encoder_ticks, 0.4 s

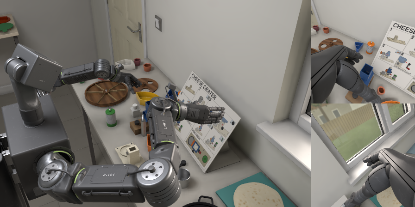R joints 116 47 -102 118 34 -78 163, 608 -152 470, 80 46 -37, 51 -86 4, 81, tips 13 -10 103, 18 89 104, 3 90 105, -11 90 102, -24 88 86. L joints 22 70 -14 118 51 -66 99, 540 344 278, 43 -54 -73, -66 -73 15, 81, tips 13 10 103, 18 -89 104, 3 -90 105, -11 -90 102, -24 -88 86. Torso joints 830. Base. Camera 48 -899 1151, 35 73 -59, 90 -44 -2
3363,2585,884,3392,2438,1165,3905,81,13,-10,103,18,89,104,3,90,105,-11,90,102,-24,88,86,2296,2847,1892,3388,2632,1298,3180,81,13,10,103,18,-89,104,3,-90,105,-11,-90,102,-24,-88,86,830,0,0,2048

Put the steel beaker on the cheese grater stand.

3363,2586,884,3395,2437,1165,3907,81,13,-10,103,18,89,104,3,90,105,-11,90,102,-24,88,86,2454,2539,1663,3218,2609,1308,2560,81,13,10,103,18,-89,104,3,-89,105,-11,-90,102,-24,-88,86,830,0,0,2048
